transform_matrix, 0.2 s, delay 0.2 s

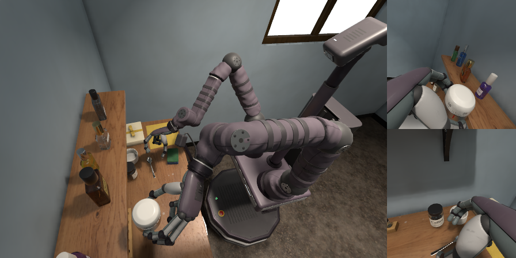R 644 -123 151, 31 48 -82, 84 -55 0, 64, tips 15 2 140, 23 81 141, 6 82 141, -9 32 70, -22 32 63. L 677 280 472, 82 0 -58, 0 -100 0, 55, tips 16 -7 140, 24 -77 141, 6 -77 140, -9 -36 58, -23 -35 52. Camera 642 430 941, -22 -63 -74, -97 25 7
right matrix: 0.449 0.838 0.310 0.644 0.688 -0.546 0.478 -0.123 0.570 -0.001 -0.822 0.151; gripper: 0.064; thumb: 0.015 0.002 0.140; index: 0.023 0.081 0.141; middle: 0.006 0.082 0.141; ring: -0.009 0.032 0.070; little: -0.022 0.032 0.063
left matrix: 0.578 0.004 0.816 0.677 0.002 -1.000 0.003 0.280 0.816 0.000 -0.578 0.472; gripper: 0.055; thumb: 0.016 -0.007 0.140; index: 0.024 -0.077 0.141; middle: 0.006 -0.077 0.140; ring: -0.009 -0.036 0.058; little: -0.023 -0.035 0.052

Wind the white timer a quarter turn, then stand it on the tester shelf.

right matrix: 0.449 0.838 0.310 0.644 0.689 -0.545 0.478 -0.123 0.569 -0.001 -0.822 0.151; thumb: 0.015 0.003 0.140; index: 0.023 0.082 0.141; ring: -0.009 0.033 0.070
left matrix: 0.577 0.003 0.816 0.759 0.002 -1.000 0.002 0.281 0.816 0.000 -0.577 0.459; gripper: 0.040; thumb: 0.018 -0.035 0.136; index: 0.023 -0.061 0.138; middle: 0.006 -0.062 0.136; ring: -0.009 -0.035 0.058
